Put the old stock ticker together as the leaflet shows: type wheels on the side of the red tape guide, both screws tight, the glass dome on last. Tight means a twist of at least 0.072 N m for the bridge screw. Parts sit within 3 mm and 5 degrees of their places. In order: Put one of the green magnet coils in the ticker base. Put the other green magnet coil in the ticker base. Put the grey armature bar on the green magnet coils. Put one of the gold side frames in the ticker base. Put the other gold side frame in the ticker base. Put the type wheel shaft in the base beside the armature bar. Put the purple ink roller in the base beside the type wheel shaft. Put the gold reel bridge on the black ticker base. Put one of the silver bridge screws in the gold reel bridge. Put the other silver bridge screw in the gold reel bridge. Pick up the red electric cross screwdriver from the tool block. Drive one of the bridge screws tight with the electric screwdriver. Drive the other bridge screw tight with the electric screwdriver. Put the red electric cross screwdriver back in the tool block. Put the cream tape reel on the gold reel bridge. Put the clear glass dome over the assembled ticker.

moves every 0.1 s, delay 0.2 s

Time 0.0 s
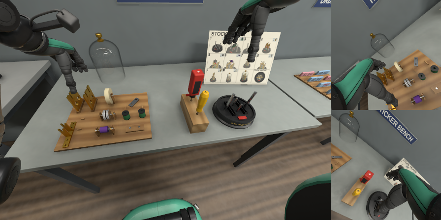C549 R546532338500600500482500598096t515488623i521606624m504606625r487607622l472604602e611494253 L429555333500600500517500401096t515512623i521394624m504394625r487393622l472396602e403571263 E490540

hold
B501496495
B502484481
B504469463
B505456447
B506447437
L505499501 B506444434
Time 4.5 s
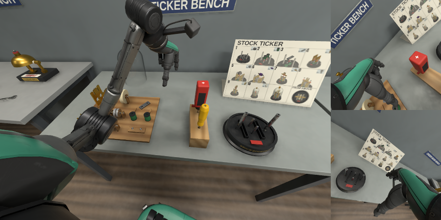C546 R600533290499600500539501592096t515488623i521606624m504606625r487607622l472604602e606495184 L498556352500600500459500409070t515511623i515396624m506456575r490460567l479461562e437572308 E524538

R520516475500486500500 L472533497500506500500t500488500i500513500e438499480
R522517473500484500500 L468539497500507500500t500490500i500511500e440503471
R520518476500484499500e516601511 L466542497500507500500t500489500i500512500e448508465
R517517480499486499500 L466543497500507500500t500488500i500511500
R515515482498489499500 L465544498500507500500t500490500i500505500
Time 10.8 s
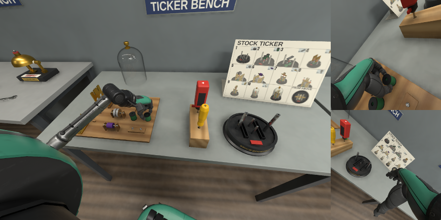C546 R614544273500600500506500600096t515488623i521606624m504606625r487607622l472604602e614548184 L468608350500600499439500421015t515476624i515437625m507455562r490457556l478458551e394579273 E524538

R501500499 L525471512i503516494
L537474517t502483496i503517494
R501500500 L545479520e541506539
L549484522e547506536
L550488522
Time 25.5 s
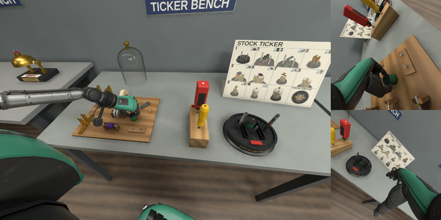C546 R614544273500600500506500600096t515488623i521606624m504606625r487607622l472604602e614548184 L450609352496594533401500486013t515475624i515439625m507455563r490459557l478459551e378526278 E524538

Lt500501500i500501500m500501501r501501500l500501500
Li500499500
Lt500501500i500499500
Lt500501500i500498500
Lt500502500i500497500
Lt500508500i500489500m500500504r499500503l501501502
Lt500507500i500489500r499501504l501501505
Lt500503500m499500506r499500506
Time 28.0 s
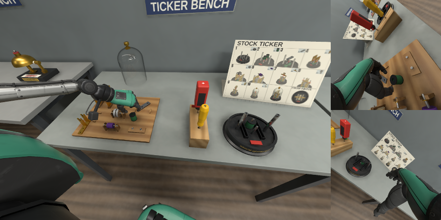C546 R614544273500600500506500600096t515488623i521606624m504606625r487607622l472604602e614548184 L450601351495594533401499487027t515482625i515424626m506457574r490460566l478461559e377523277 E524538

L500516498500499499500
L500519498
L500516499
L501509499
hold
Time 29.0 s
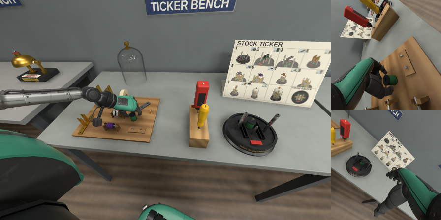C546 R614544273500600500506500600096t515488623i521606624m504606625r487607622l472604602e614548184 L450608351496594533401500487023t515480625i515428626m506457574r490460566l478461559e378525278 E524538

Lt500495500i500507500
L500500500t500501500i500507500
hold
Lt500494499i500507498r500500499
Lt500489498i501509497m500500497r500500497l501500497
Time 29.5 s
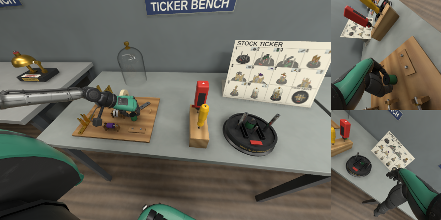C546 R614544273500600500506500600096t515488623i521606624m504606625r487607622l472604602e614548184 L450608351496594533401500486016t515478625i515436626m506457574r490460566l478461559e378526278 E524538

hold
Lt501489498i501509497m500500497r500500497
Lm500500497r500500497l501500498
Lm500500497l501500498
Lt501489498i501510497m500500497r500500497l500500498
Lm500500497l500500498
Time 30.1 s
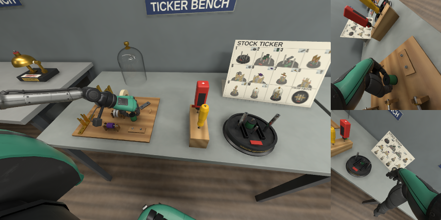C546 R614544273500600500506500600096t515488623i521606624m504606625r487607622l472604602e614548184 L450608351496594533401500486014t515476625i515438625m507456569r490460561l479461555e378526278 E524538

Lt501488497m500500497r500499497l500500498
Li502511497m500500497l500499498
Lm500500497r500499498
Lt501488497m500499498l500499499
Li502512496m500499498r500499499l500499499
Li502513496
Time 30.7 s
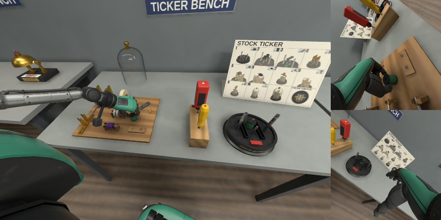C546 R614544273500600500506500600096t515488623i521606624m504606625r487607622l472604602e614548184 L450608351496594533401500486013t515475624i516437626m507456564r490459557l479460552e378526278 E524538

Lt502487497r500499499l500499499
Li502513496r499499499
Lt502486497i502514496r499499499
Lt501486497r500498499
Lt501485497
Li502514495r500499500
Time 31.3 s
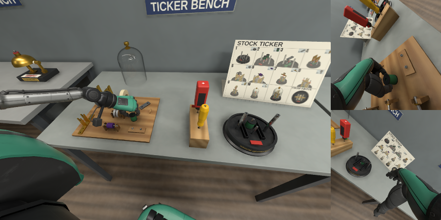C546 R614544273500600500506500600096t515488623i521606624m504606625r487607622l472604602e614548184 L450608351496594533401500486014t515475625i516438626m507455563r490457556l478458551e378526278 E524538

Li502515495
Lt501484496
hold
Li502516495
L500498500t501483496
L500486499i503516494
L501472499t501482495i503517494
L503457499i503518494
L506449499
L511444498
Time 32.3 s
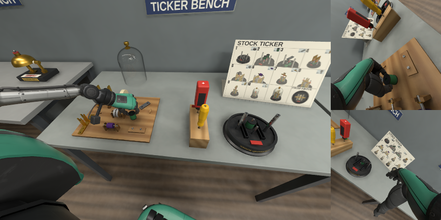C546 R614544273500600500506500600096t515488623i521606624m504606625r487607622l472604602e614548184 L451601351496594533401500486013t515475625i516438626m507455563r490457556l478458551e377521275 E524538

L516444496
L523447494
L531451492
L539458491500501500500
L545466489
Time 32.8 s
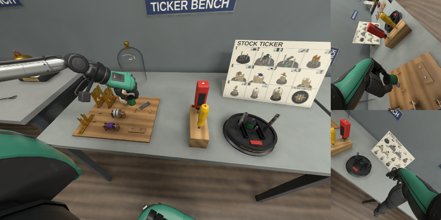C546 R614544273500600500506500600096t515488623i521606624m504606625r487607622l472604602e614548184 L458574349495594533401500487013t515474624i515438626m507455563r490457556l478458551e377519275 E524538

L550475488e523555545
L554481488e536557551
L557485487
L557487486
L557489485
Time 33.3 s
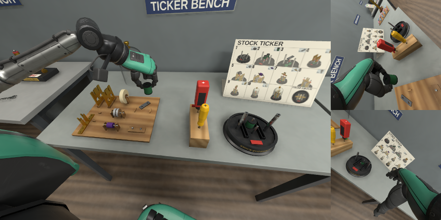C546 R614544273500600500506500600096t515488623i521606624m504606625r487607622l472604602e614547184 L482560343496594533401500487013t515474624i515438626m507455563r490457556l478458551e391543296 E524538

L556489485
L556489485
L556489486
L557489486
L557489486
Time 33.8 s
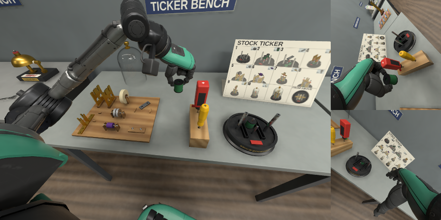C546 R614544273500600500506500600096t515488623i521606624m504606625r487607622l472604602e614548184 L510554336495594533401499487013t515474624i515438626m507455563r490457556l478458551e419550314 E524538

L556488485500501499500
L556488486
L556489486
L556490486e551483500
L556492486
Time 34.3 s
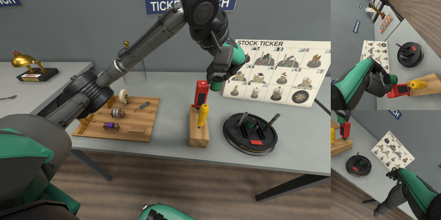C546 R614544273500600500506500600096t515488623i521606624m504606625r487607622l472604602e614548184 L539549329495594533401499488013t515474624i515438626m507455563r490457556l478458551e448546319 E524538

L556497487
L554509487
L550521488500501499500
L541535490
L531546493
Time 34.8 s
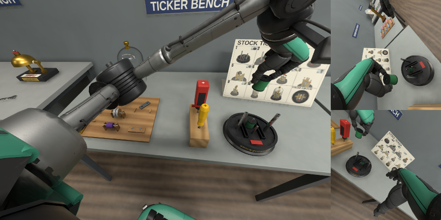C546 R614544273500600500506500600096t515488623i521606624m504606625r487607622l472604602e614547184 L566549322495594534401499488013t515474624i515438626m507455563r490457556l478458551e472540315 E524538

L520555496
L513558498
L506557499e495525496
L502551499
L500539500
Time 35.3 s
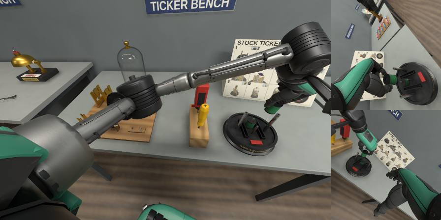C546 R614544273500600500506500600096t515488623i521606624m504606625r487607622l472604602e614548184 L579573319495594534401499489013t515474624i515438626m507455563r490457556l478458551e476551310 E524538

L499527500
L499514500
L499506500t500482495i503518493
L500501500
hold
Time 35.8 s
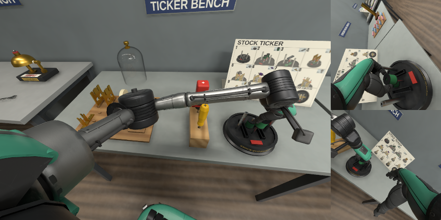C546 R614544273500600500506500600096t515488623i521606624m504606625r487607622l472604602e614547184 L580588319496594534401500489013t515474624i515438626m507455563r490457556l478458551e474557309 E524538

L500500500
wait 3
L499499500
L499499501498500500500
L498499502497500500500
L498499503496500499500
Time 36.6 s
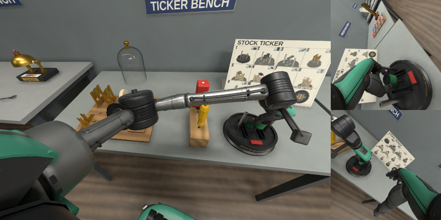C546 R614544273500600500506500600096t515488623i521606624m504606625r487607622l472604602e614548184 L579588319496594534401500489013t514474624i515438625m507455563r490457556l478458551e474557309 E524538

L499500503497500499500
L499503501
L500505500
L500505499
L500505500
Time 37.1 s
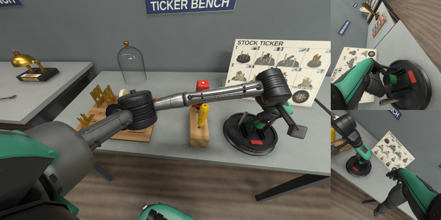C546 R614544273500600500506500600096t515488623i521606624m504606625r487607622l472604602e614548184 L579589320497596529401500489013t514474624i515438625m507455563r490457556l478458551e473558309 E524538

L500505500
L499506500i503517494
L500505499
L500505499
L500505500
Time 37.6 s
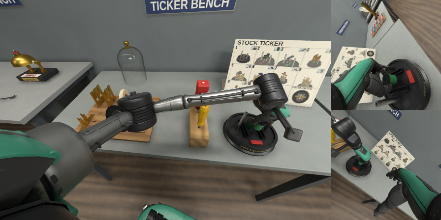C546 R614544273500600500506500600096t515488623i521606624m504606625r487607622l472604602e614548184 L579592320497596529401500489013t514474624i515438625m507455563r490457556l478458551e473559309 E524538

L499506500
L499506500
L500505500
L500505500
L500505500
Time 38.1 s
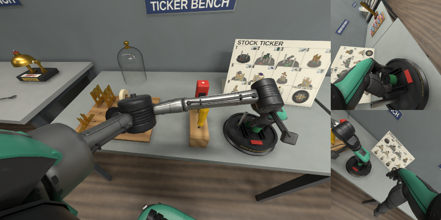C546 R614544273500600500506500600096t515488623i521606624m504606625r487607622l472604602e614548184 L579595320497596529401500489013t514474624i515438625m507455563r490457556l478458551e472560308 E524538

L499506500
L499505500
L500505499
L500505500
L500506500
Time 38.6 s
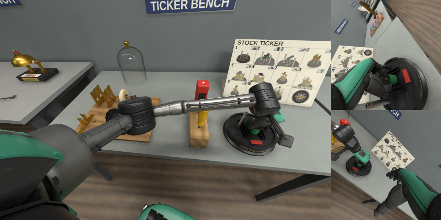C546 R614544273500600500506500600096t515488623i521606624m504606625r487607622l472604602e614548184 L579598320497596529401500489013t514474624i515438625m507455563r490457556l478458551e472562308 E524538

L499505500t503482495
L500505500
L500504500
hold
hold
